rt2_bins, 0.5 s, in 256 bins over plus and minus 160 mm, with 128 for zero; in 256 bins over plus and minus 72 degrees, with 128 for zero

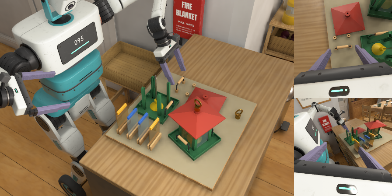R 256 -216 1145, 23 88 -41, 86 -38 -33, 128. L 442 275 946, 41 3 -91, 8 -100 0, 98. Base. Camera 1001 -635 1878, -45 54 -71, 80 60 -5

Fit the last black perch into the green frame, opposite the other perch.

0 128 128 128 128 128 128 0 136 129 111 128 128 128 61 128 128 128
